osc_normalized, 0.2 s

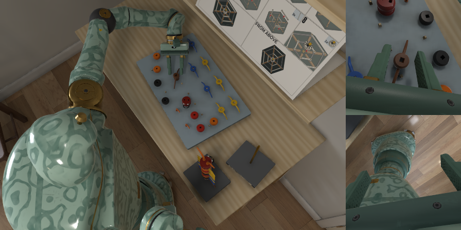R 281 -159 293, 0 0 -100, 0 -100 0, 110. L 333 476 74, -11 -71 -70, -98 17 -2, 38. Base. Camera 380 -198 1187, -6 40 -92, 99 -10 -11

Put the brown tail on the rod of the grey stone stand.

[0.000, 0.000, 0.000, 0.000, 0.000, 0.000, -1.00, -0.003, 0.000, -0.105, 0.000, 0.000, 0.000, 0.30, 0.000, 0.000, 0.000]
